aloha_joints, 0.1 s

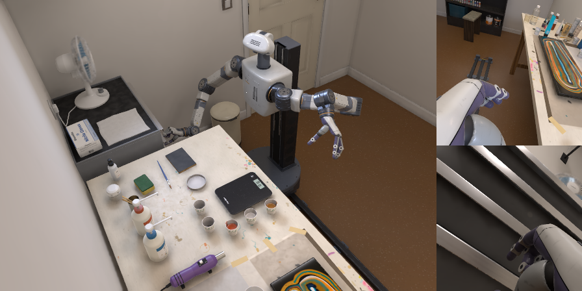R joints 33 43 -78 72 -86 -65 149, 639 -290 67, 94 0 -34, 34 0 94, 29, tips 15 16 124, 15 77 126, 6 43 74, -10 41 66, -21 39 60. L joints 84 129 -46 112 70 -86 106, 239 699 556, 72 20 -67, 32 -94 7, 96, tips 15 12 123, 21 -106 124, 4 -106 125, -13 -107 122, -28 -104 102. Torso joints 531. Base. Camera 1068 1467 1614, -31 -67 -68, -87 49 -8
[1.474, 2.246, -0.800, 1.949, 1.217, -1.495, 1.854, 1.00, 0.015, 0.012, 0.123, 0.021, -0.106, 0.124, 0.004, -0.106, 0.125, -0.013, -0.107, 0.122, -0.028, -0.104, 0.102, 0.573, 0.745, -1.369, 1.257, -1.494, -1.142, 2.595, 0.30, 0.015, 0.016, 0.124, 0.015, 0.077, 0.126, 0.006, 0.043, 0.074, -0.010, 0.041, 0.066, -0.021, 0.039, 0.060, 0.531, 0.000, 0.000, 0.000]

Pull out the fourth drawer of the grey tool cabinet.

[1.475, 2.247, -0.800, 1.949, 1.217, -1.495, 1.854, 1.00, 0.015, 0.012, 0.123, 0.021, -0.106, 0.124, 0.004, -0.106, 0.125, -0.013, -0.107, 0.122, -0.028, -0.104, 0.102, 0.611, 0.697, -1.360, 1.172, -1.491, -1.099, 2.617, 0.30, 0.015, 0.017, 0.125, 0.015, 0.077, 0.126, 0.006, 0.043, 0.075, -0.010, 0.041, 0.066, -0.021, 0.039, 0.060, 0.531, 0.000, 0.000, 0.000]
